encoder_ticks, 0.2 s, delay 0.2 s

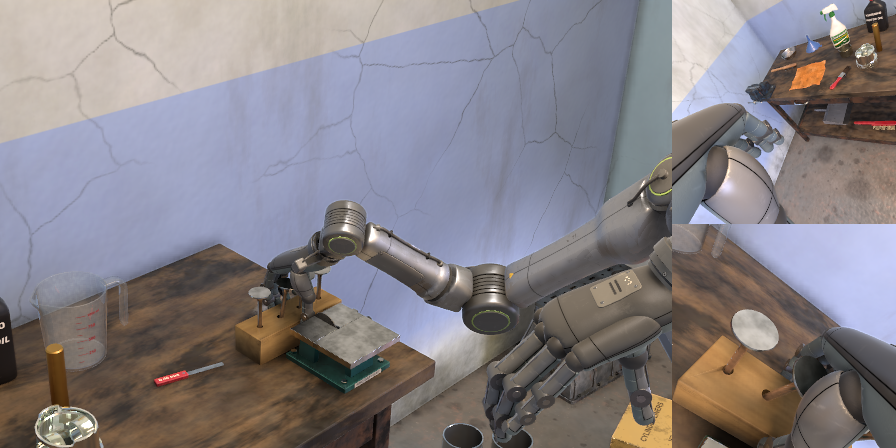R joints 34 25 94 -2 -102 45, 719 -440 53, 0 0 -100, 71 -71 0, 64, tips 18 16 148, 25 97 149, 5 98 149, -15 98 145, -33 93 130. L joints 23 135 124 119 -55 37, 443 405 489, 0 0 -100, -100 0 0, 114, tips 18 13 147, 25 -124 148, 5 -124 149, -15 -125 145, -33 -123 122. Torso joints 765. Camera 696 1147 1057, -3 -89 -46, -100 2 4
2432,2336,3119,2027,887,2562,64,18,16,148,25,97,149,5,98,149,-15,98,145,-33,93,130,2313,3585,3460,3399,1421,2474,114,18,13,147,25,-124,148,5,-124,149,-15,-125,145,-33,-123,122,765

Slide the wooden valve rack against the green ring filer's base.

2434,2339,3112,2028,893,2561,66,18,15,148,25,98,149,5,99,149,-15,99,145,-32,94,130,2312,3585,3460,3399,1422,2474,114,18,13,147,25,-124,148,5,-124,149,-15,-125,145,-33,-123,122,766
